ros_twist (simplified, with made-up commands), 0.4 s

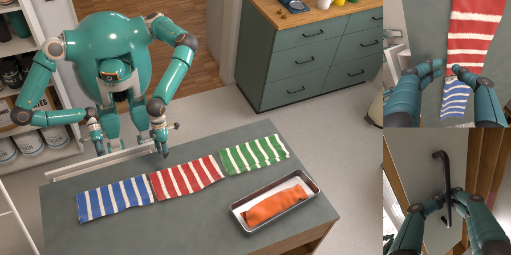R 377 -172 768, 84 0 -54, -54 0 -84, 0, tips 0 -4 142, 12 1 144, -12 0 144. L 583 85 965, 17 1 -99, 98 4 17, 17, tips 0 18 145, 12 -16 147, -12 -16 147. Base. Camera 1421 -90 2101, -62 22 -76, 34 94 -1

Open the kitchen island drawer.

right_twist: {linear: {x: -0.024, y: 0.002, z: 0.002}, angular: {x: 0.00, y: 0.00, z: 0.00}}
right_gripper: {position: 0.000}
right_thumb: {thumb_x: 0.000, thumb_y: 0.000, thumb_z: 0.000}
right_index: {index_x: 0.000, index_y: 0.000, index_z: 0.000}
right_middle: {middle_x: 0.000, middle_y: 0.000, middle_z: 0.000}
left_twist: {linear: {x: 0.000, y: 0.000, z: 0.000}, angular: {x: 0.00, y: 0.00, z: 0.00}}
left_gripper: {position: 0.016}
left_thumb: {thumb_x: 0.000, thumb_y: 0.000, thumb_z: 0.000}
left_index: {index_x: 0.000, index_y: 0.000, index_z: 0.000}
left_middle: {middle_x: 0.000, middle_y: 0.000, middle_z: 0.000}
cmd_vel: {linear: {x: 0.000, y: 0.000}, angular: {z: 0.000}}
